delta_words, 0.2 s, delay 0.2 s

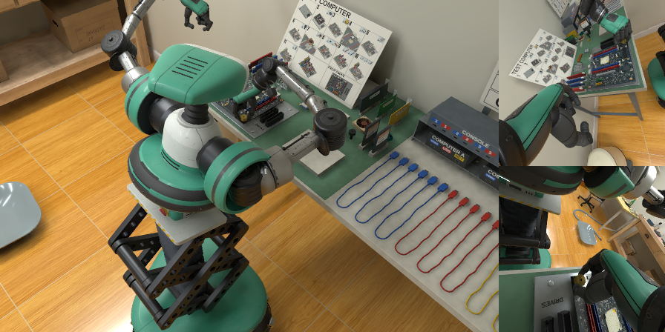R -26 1076 1216, 1 100 0, -100 1 -7, 8, tips 16 32 123, 16 65 126, 7 45 63, -10 43 56, -21 41 51. L -200 940 1561, 0 100 0, -94 0 33, 22, tips 17 -21 106, 17 -72 108, 6 -44 74, -10 -41 66, -21 -39 59. Base. Camera 1964, -1 74 67, 100 1 0

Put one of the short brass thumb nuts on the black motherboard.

R right 1 away 1 tipaway 1 cw 48 close 8t500514496i502482494m500500501r500500500l500500500 L right 1 down 1 away 1 tipaway 0 open 1t500500500m500501500r500500499l499500500 B500500500
